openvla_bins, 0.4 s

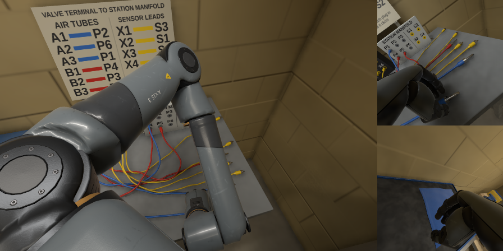R 541 292 183, -1 67 74, 83 42 -36, 23, tips 17 27 123, 25 66 124, 6 66 125, -13 40 67. L 45 274 586, 10 67 74, 16 72 -67, 22, tips 17 -28 124, 25 -66 124, 6 -66 124, -13 -40 67. Base. Head 35 48. Camera 648, 0 -67 -74

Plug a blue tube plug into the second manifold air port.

128 128 128 128 128 128 59 128 128 128 128 128 128 128 128 128 128 128 128 128 134 135 128 128 128 58 128 128 128 128 128 128 128 128 128 128 128 128 128 128 128 128 128
